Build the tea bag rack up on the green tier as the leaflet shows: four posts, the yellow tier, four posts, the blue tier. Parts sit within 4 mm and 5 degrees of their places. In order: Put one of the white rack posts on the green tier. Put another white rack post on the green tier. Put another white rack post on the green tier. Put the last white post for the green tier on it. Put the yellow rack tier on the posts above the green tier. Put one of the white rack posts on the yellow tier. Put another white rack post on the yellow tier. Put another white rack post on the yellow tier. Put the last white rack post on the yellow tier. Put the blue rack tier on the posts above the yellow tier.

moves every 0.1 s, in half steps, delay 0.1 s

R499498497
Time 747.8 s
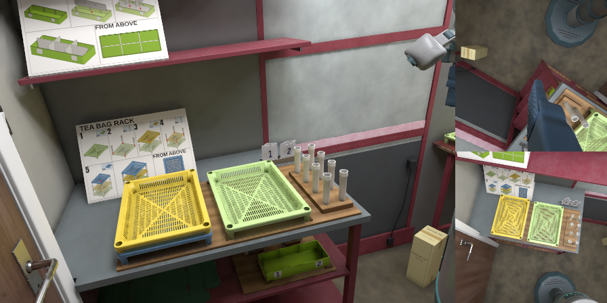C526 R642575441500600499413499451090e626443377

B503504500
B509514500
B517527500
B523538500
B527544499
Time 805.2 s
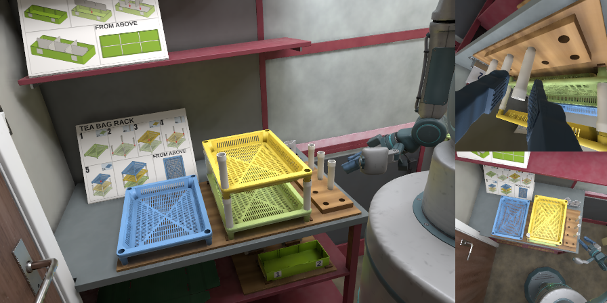C526 R579625457439564546439499421030e615489417

hold
hold
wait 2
R497496497
hold
hold
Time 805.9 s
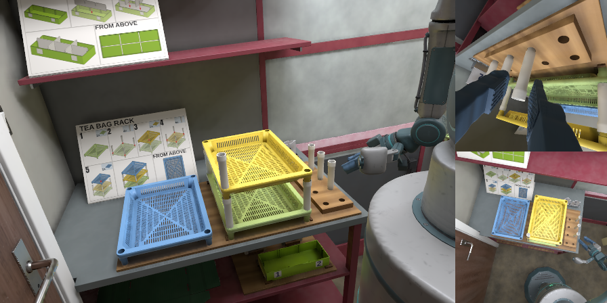C526 R579625457439564546439499421030e615488417

hold
R477522514
R452546532
R442554538
R450548535
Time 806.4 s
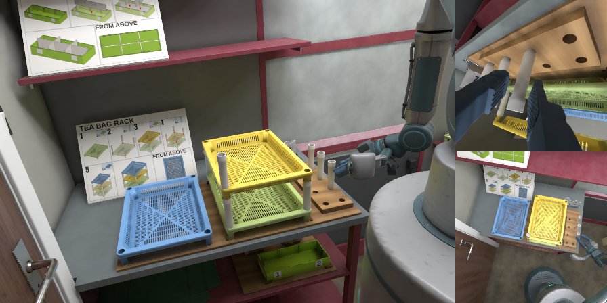C526 R571633463439565546439499421030e608496423

R468532523
R485516515
R495504507
hold
hold
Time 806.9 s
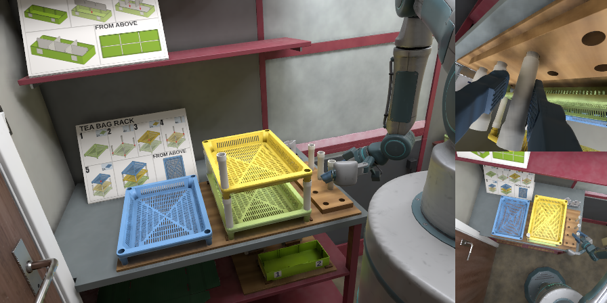C526 R567638467439564546439499421030e604502426

R499498497500500500470
hold
hold
hold
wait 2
R499492497
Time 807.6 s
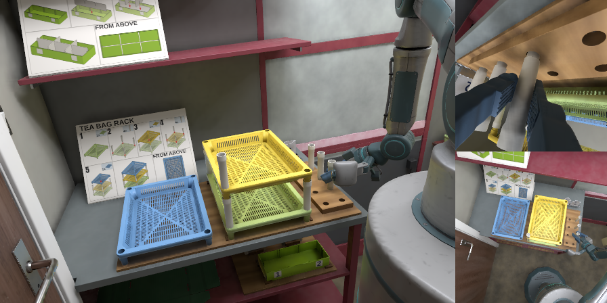C526 R566638467439564546439499421019e604502426

R499472497
R498450495
R494428489499496497500
R486416483498492495500
R472412469495486491500
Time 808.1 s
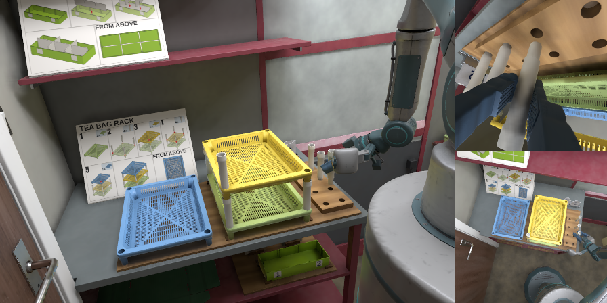C526 R565624465439566544441500419019e601487421

R462414456494484489500
R456420444494482489500
R453428437494480489500
R451434431492478488500
R449436426492478488500
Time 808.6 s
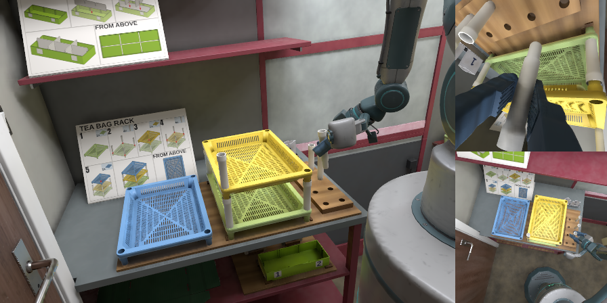C526 R554603451441575530455501411019e589463406

R445442424492480488500
R443448426494482489500
R443460434495484491500
R450472448496488494500
R471484470497494497500
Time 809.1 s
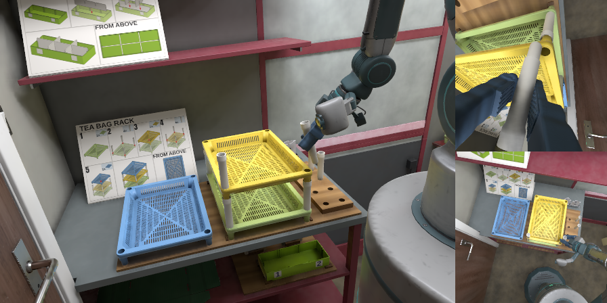C526 R539591433445582518469500405019e577449390

hold
hold
hold
R491518501
R484536502
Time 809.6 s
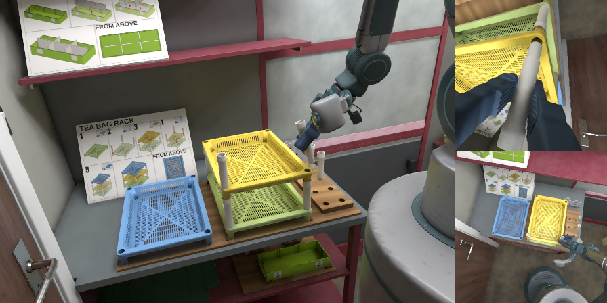C526 R538592433445582517470499405019e576449390

R484534502
R491518501501498503500
R501504494505498513500
R509496493511500526500
R516496494512502533500
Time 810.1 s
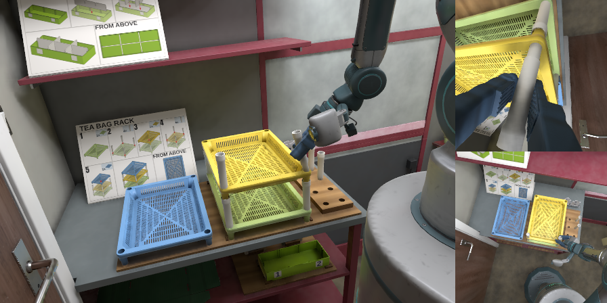C526 R536597433438576519471500404019e578456399

R518498494508500532500
R510506496505500519500
R502514496
R497516497
R497514497
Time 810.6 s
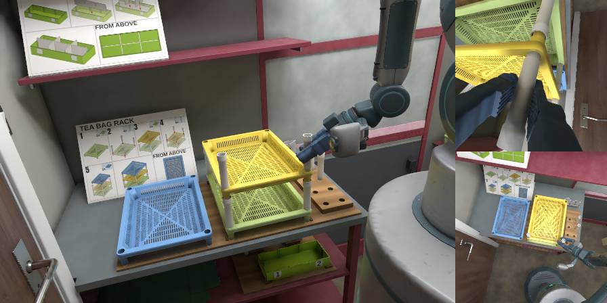C526 R539600432427565522470500405019e586464407

R499508497
hold
R500500496500500500500
R499500497
R499500497500500500515
hold
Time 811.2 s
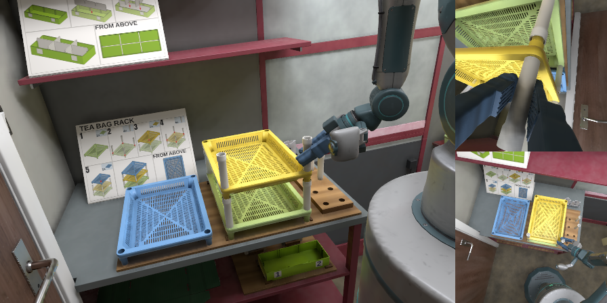C526 R539601432427564523470500405019e586465408

hold
hold
hold
hold
R502496494
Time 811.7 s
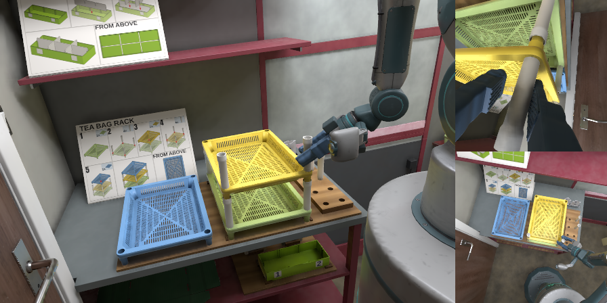C526 R539601432427564523470500405034e586465408

R514484488
R528472481
R538472482
R546482489
R556506506500506500500
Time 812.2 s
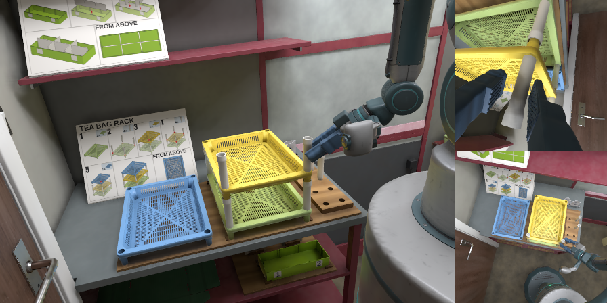C526 R547597429427564523470500405034e593461403

R566528524500510500496
R567540542500514500500
R560542558500516500500
R548542571501518498500
R539542577501520498500
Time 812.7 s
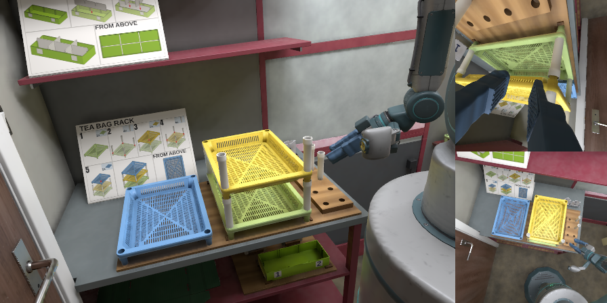C526 R563607443430564532458499409030e605472410

R531542581501520498500
R527542583501520498500
R527542583501518498500
R526542581501518498500
R525540569500516500500
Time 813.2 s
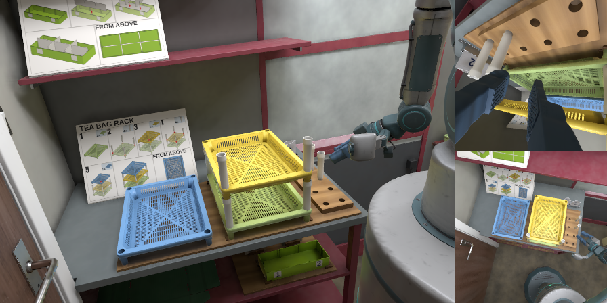C526 R572620466437564543444499417030e607485418

R522532555500512500500
R513518531
hold
R499496497503502499500
hold
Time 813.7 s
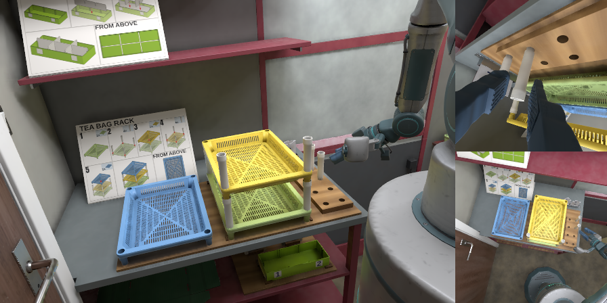C526 R575625474439564546439499421030e608491421

hold
R476522516
R452546532
R444554539
R450548535
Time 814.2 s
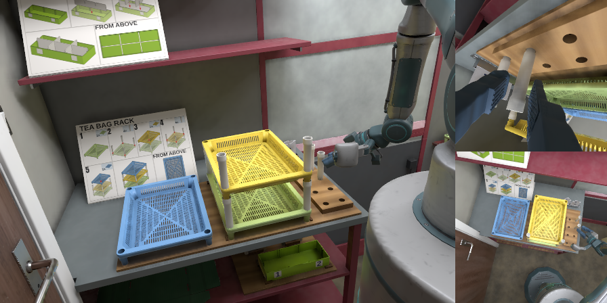C526 R567633480439564546439499421030e602499426

R468532523
R483518514
R493506506
hold
hold
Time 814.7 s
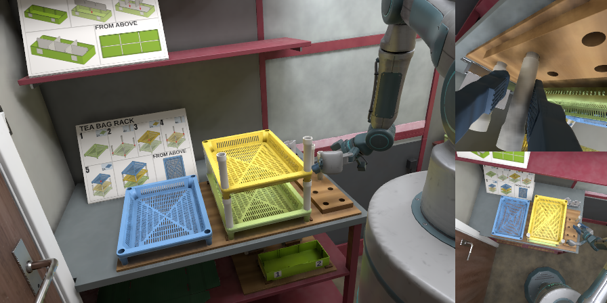C526 R563639484439564546439499421030e598505428

R499496497500500500470
hold
hold
hold
R499494497
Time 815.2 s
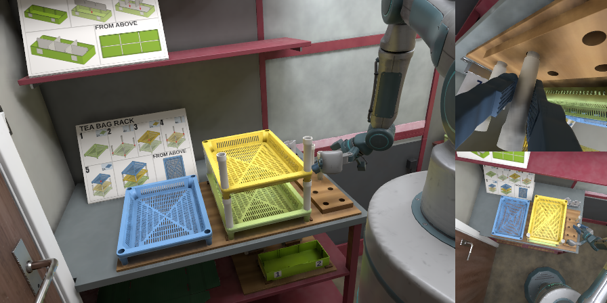C526 R563639484439564546439499421019e598505428

R499474497
R499452497501500498500
R494432499497500497500
R486420507495500496500
R472418519494500493500
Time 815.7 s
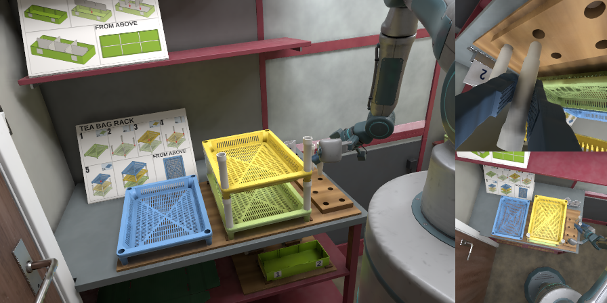C526 R561625485441566545439499421019e595492424

R458420528495498491500
R445430537494498489500
R437438545492500488500
R432446547493500491500
R433448550493500491500
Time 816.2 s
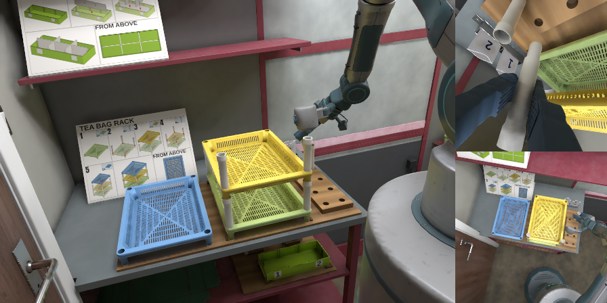C526 R547608496447575540439499421019e581479418

R434448548493500491500
R434444548493500491500
R432448547495500491500
R430454546497500492500
R433464539498500495500
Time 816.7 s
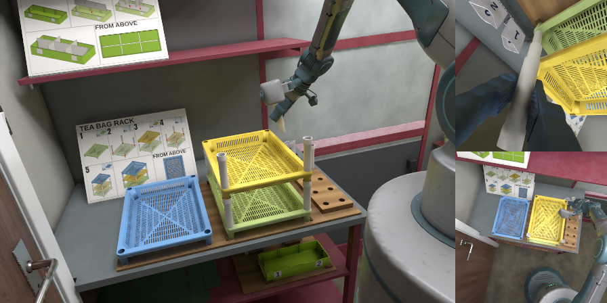C526 R528595511454581535440500420019e569478417

R443474532
R467484516
R490494502
hold
hold
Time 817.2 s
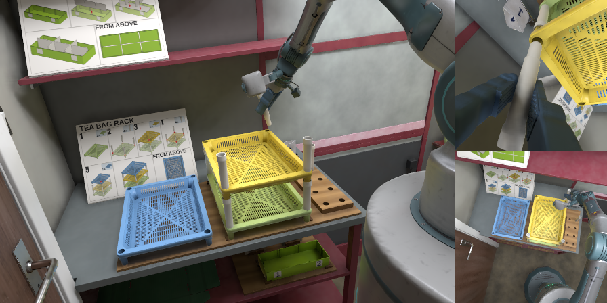C526 R521592516454582535440500420019e565480418

R494516499
R488534503
R487530505
R491516501501500503500
R499502493508500512500
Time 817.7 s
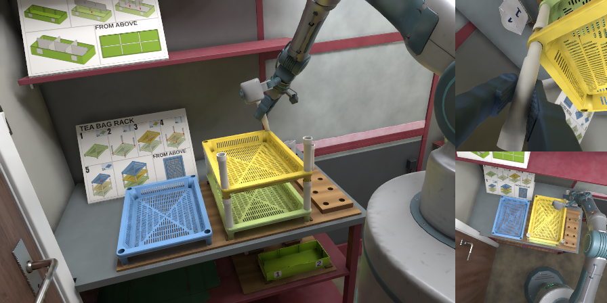C526 R518598517454582535440500420019e563485420

R507496488517500522500
R513494486521500526500
R514496488519500526500
R509504493513500516500
R503512497
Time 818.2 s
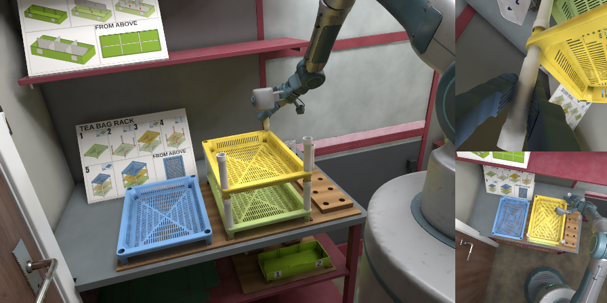C526 R521598515439565546439500420019e569485421

R499518497
R497516497
R500508496
hold
R500498496
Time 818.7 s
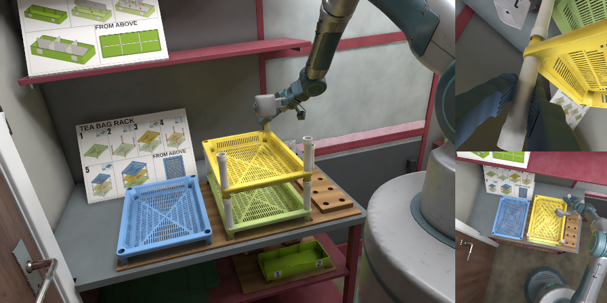C526 R521602515439565546439500420019e569487422

hold
R499498497500500500515
hold
hold
hold
R501494494
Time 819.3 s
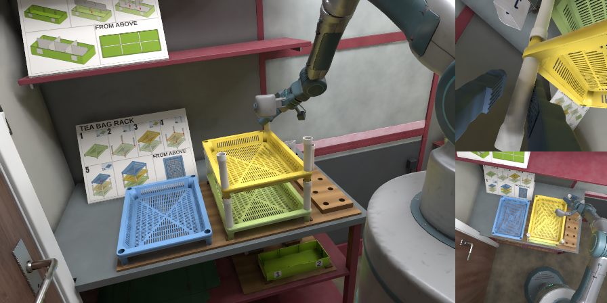C526 R521602515439565546439500420034e569488423

R510482482
R521470470
R534472467
R544488469500502500500
R561516469500504500500
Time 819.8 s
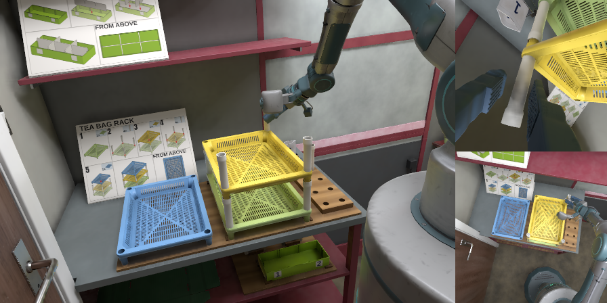C526 R528597509440564547439500421034e573481419

R574536469500504500496
R582546465500506500500
R583548464500506500500
R584548462500506500500
R583550464498506499500
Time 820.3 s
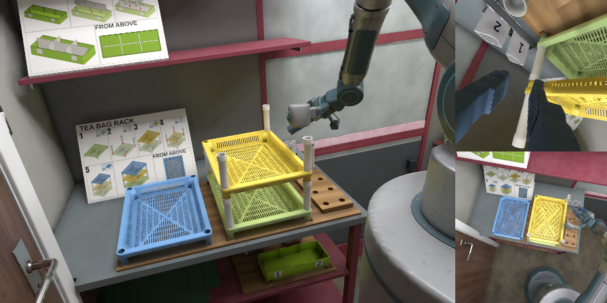C526 R550610500442564550435500424030e586484421

R579552462498506499500
R576554460
R566550463500502500500
R552542470
R528524481
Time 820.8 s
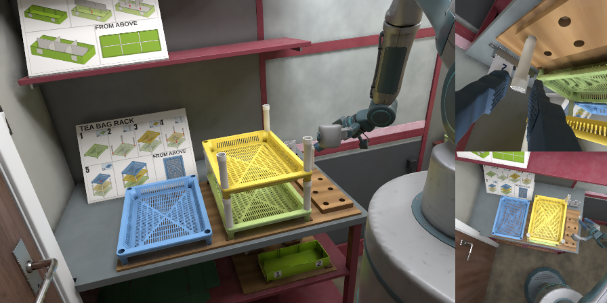C526 R569624491443564551433499426030e600493424

hold
hold
hold
R480520517
R458544537
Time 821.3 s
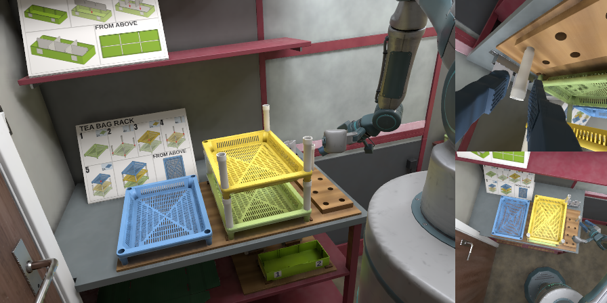C526 R569627492443564551433499426030e599496425

R447556543
R453550539
R470532529
R487516516
R495504507
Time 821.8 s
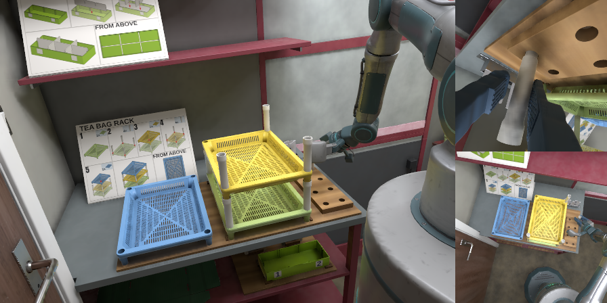C526 R559638501443565551433499426030e592509430

hold
hold
R499498497500500500470
hold
hold
R500496496
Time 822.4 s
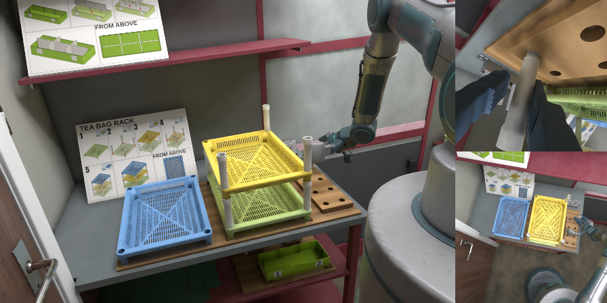C526 R559639502443565551433499426030e592509431

hold
hold
hold
hold
R499494497
R499474497
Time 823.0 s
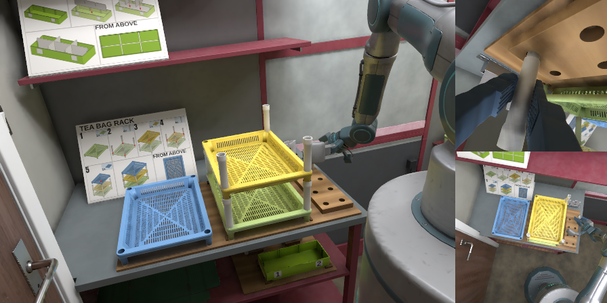C526 R559639502443565551433499426019e592509430

R499448497503502499500
R498424495506512501500
R494412493510524502500
R485404489513530499500
R472404488516530494500
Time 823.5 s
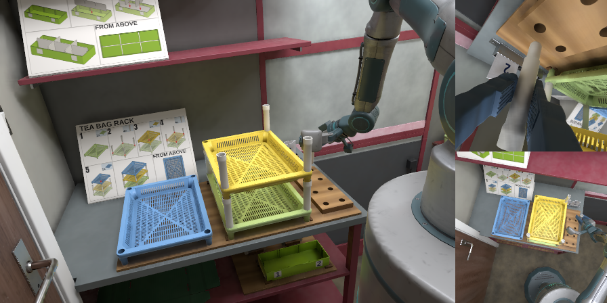C526 R559622501450561561424503435019e587491425

R457412488517528490500
R444422489519526486500
R432432491520526484500
R425442492519524482500
R422452495516524478500
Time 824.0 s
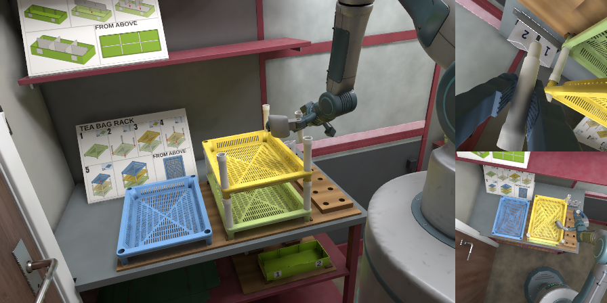C526 R545601499476554580412522459019e563475414

R421458497515526480500
R416466497512530481500
R415470501509532484500
R414474503507532490500
R417480501502534494500
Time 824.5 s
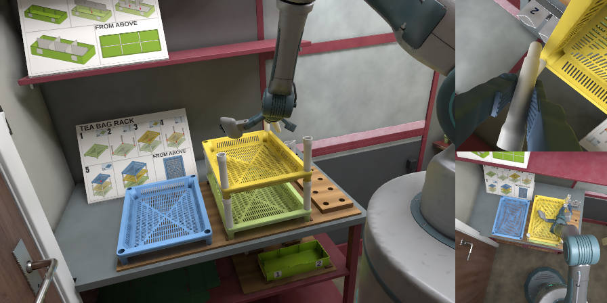C526 R523591499508547588410541486019e537476404

R419486502497534501500
R423490502492534508500
R428492502490530513500
R431494503488526519500
R435498505486524522500
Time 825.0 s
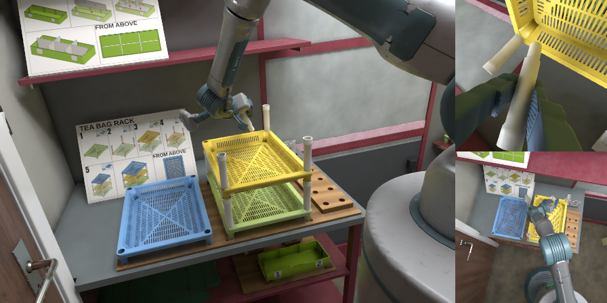C526 R501589500532552579408537512019e521485400

R437500506483522523500
R436502507483516525500
R435502509484514528500
R436502512483512530500
R435504514483508530500
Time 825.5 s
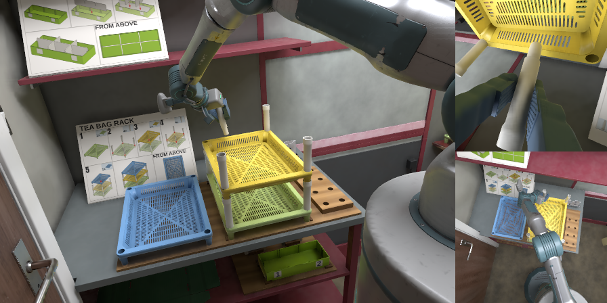C526 R482590503531571564405519526019e517495402

R440506518485506530500
R448506519487504529500
R470504513492502518500
hold
hold
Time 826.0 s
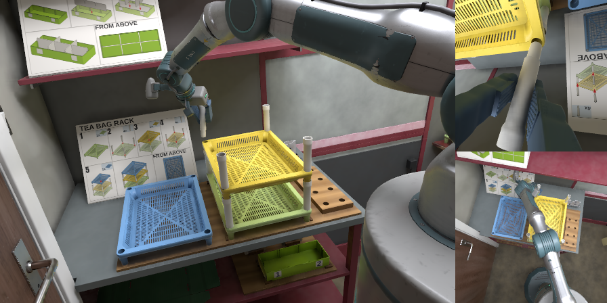C526 R468592507518583553404501530019e516504405

R505496498502500501500
R505498498
hold
R504500500
R507516505
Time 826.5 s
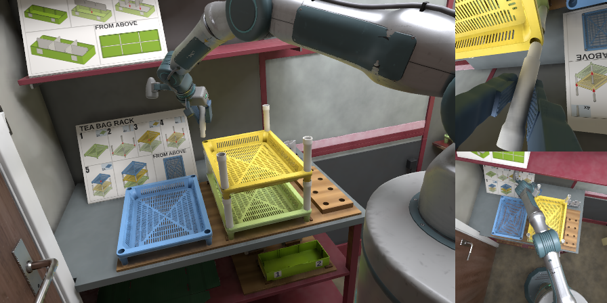C526 R468592507517582554404501530019e516503405

R509530510501498498500
R508528512
R508516508503500499500
R506504496514500497500
R501494487527500492500
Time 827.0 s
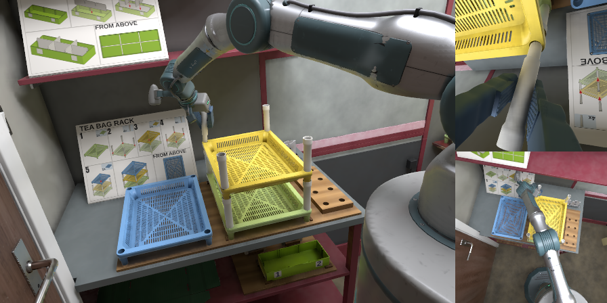C526 R469598510518581556404501529019e515508406

R497492481533500490500
R497498481531500489500
R498506488520500493500
R502512496
R504516500
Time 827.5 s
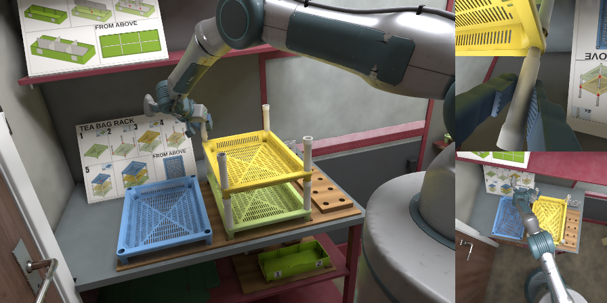C526 R468599506523565573404502529019e511507402

R505516498
hold
hold
R503498497
R503498499
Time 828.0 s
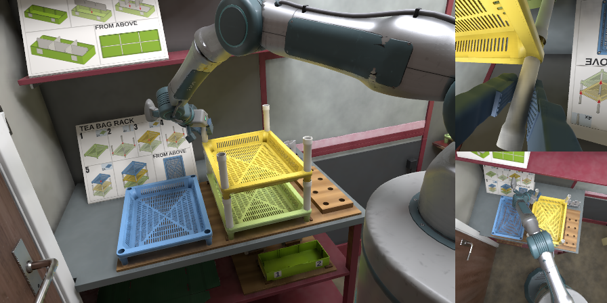C526 R468602506523565573404502529019e511508402

hold
R503498499500500500515
hold
hold
R505496498
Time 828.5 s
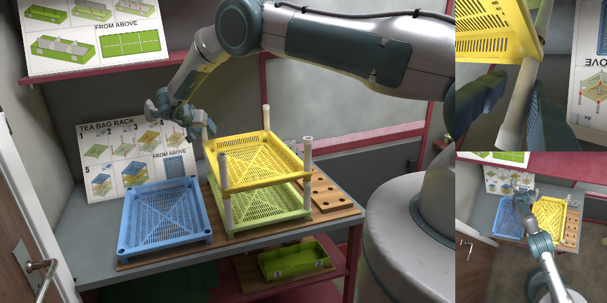C526 R468602507523565573404502529034e511509402

R504494495
R494480482
R484468465
R484472450498504504500
R487488438496508509500
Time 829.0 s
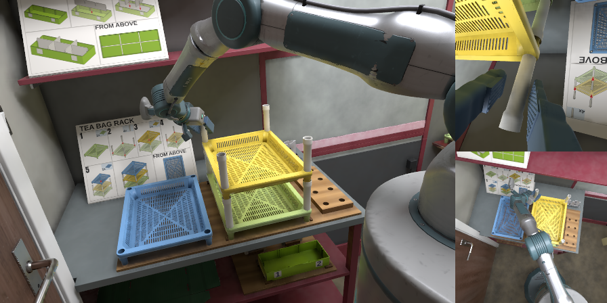C526 R465598500523565572405501530034e509503398

R485506422495514517500
R484522406492518523506
R482530399490522524500
R485528402489524526500
R485528407490524528500
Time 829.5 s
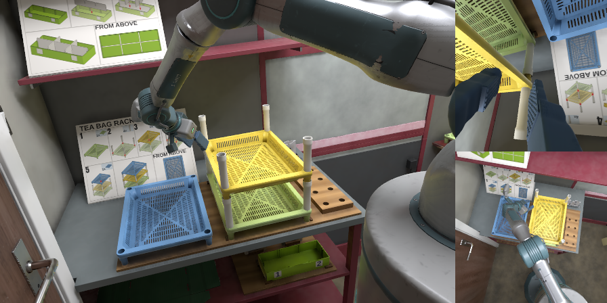C526 R460603475521574564413485547040e506494389

R486528409490522528500
R488530412488522528500
R487530414488524528500
R490532415489524526500
R490534417489522526500
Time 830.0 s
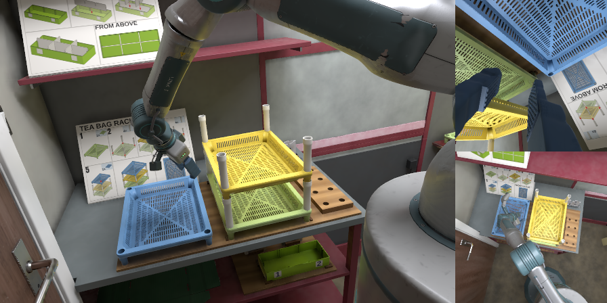C526 R456612452513584553432469566040e503489381

R489540419490522528500
R486544420490524528500
R483542419488522528500
R478538414488522528500
R474534408491522527500
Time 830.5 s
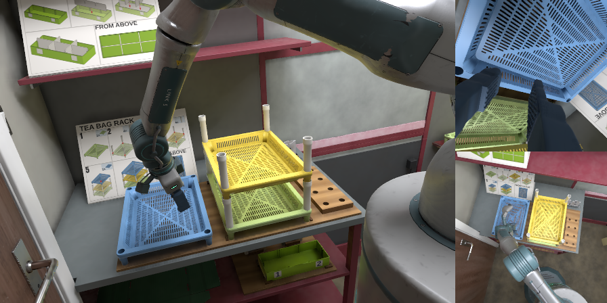C526 R450624429501590544458460582040e500488375

R471534405491522527500
R474532408490518524500
R479526422492514518500
R490514452495508511500
hold
